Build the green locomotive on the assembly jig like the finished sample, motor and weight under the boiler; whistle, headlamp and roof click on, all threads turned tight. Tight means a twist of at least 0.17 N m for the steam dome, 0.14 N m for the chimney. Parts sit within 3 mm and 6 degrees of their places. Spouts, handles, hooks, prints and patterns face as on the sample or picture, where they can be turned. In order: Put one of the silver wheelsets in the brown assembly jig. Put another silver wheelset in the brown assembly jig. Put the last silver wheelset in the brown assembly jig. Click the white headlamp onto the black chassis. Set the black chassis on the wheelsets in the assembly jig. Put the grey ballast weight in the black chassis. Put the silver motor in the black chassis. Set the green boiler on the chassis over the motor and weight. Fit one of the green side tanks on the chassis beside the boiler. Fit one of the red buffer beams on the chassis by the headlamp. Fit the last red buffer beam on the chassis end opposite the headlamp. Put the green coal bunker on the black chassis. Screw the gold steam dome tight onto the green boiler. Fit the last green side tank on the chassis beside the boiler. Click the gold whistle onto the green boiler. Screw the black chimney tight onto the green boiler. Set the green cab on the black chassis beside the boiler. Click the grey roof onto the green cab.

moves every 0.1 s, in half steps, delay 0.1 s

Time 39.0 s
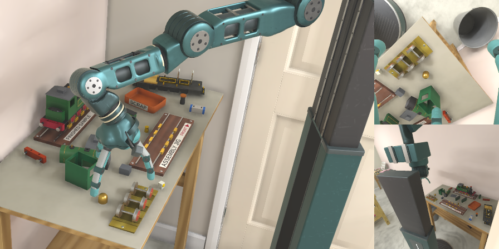C532 R486700514500600500400500493148t500416653i573542653m427542653e519622549

hold
R500494500
R500480500e500478500
R500462500e500462500
R500452500e500454500
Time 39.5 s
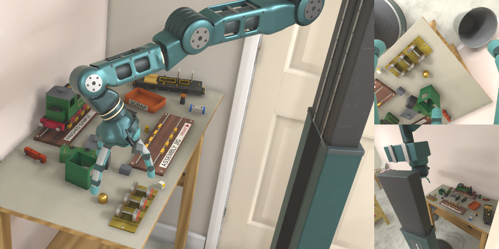C532 R486696514500600500400500493148t500416653i573542653m427542653e519617549

R501456502e500456500
R501468502e501470502
hold
R500498500
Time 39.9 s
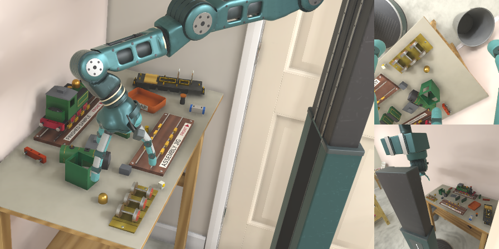C532 R486689514500600500400500493148t500416653i573542653m427542653e520611549

hold
hold
hold
R496508501503512503500t500503500i498499500m502499500
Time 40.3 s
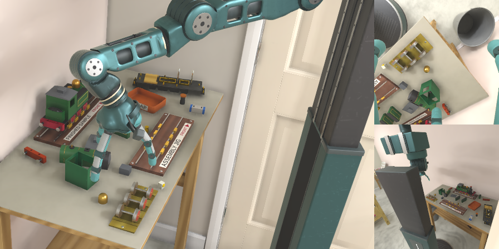C532 R486689514500600500400500493148t500416653i573542653m427542653e519611549

R492520499504524505500t500508500i493496500m507496500
R486532499505538506500t500512500i490494500m510494500
R480540501505550509500t500510500i491495500m509495500
R478550508506564508500t500508500i491495500m509495500
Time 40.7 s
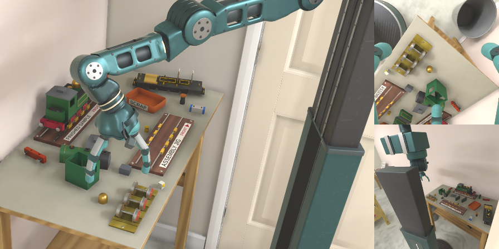C532 R483695514496600504402495518128t500428653i563536653m437536653e519615550

R479560515507574505500t500505500i491495500m509495500
R485564526504570499500t500505500i491495500m509495500
R491540520503544497500t500506500i491495500m509495500
Rt500507500i491495500m509495500
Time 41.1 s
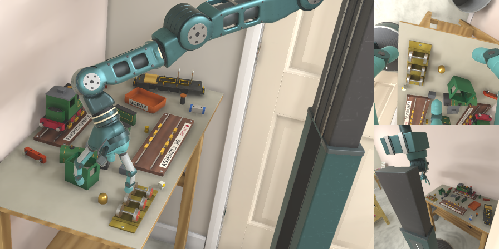C532 R480706518499599510419493559107t500435653i552530653m448530653e518621554

Rt500508500i490494500m510494500
Rt500508500i490494500m510494500
Rt500508500i490494500m510494500
Rt500508500i490494500m510494500
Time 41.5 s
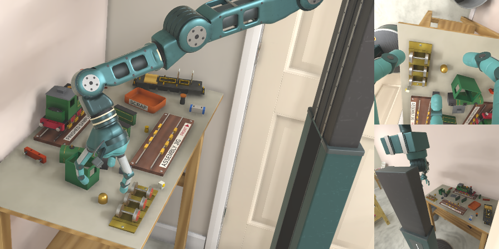C532 R480706518499599510420493559082t500445653i540523653m460523653e518621554

Rt500508500i490494500m510494500
R497502503498502501500t500510500i495497500m505497500
R494508505498504501500t500512500i496498500m504498500
R492512509500506500500t500505499i498499499m502499499
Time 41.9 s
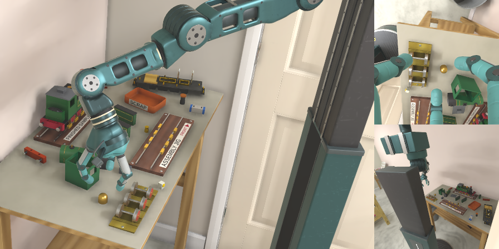C532 R480707518498600509420493560061t500457653i532518653m468518653e518621555

R490520513500510500500t500504499i492495498m508495498
R487522516498512501500t500503500i499500500m501500500
R485526520497514500500t500504499i496498499m504498499e505544525
R486528524497516500500t500510498i491495497m509495497e511560530
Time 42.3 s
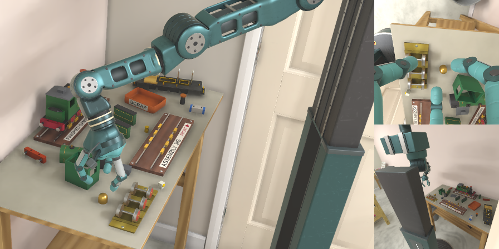C532 R477711522499600509426494566051t500463652i528516652m472516652e518629559

R489532530498520501500t500502500i503501500m497501500e515570534
R492530535497520503500e518570534
R497532541497522503500i507504502m493504502e525576539
R503532544498522501500e530574543
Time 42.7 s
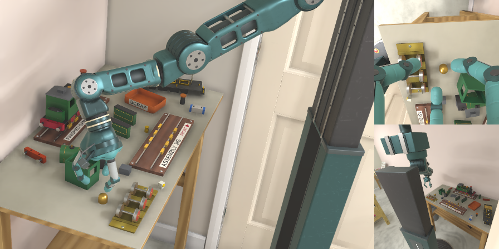C532 R476718528500600507436494577052t500465652i529517652m471517652e522644566

R508530548498522501500
R514526548496522501500
R521522550496522501500
R528520552497522500500
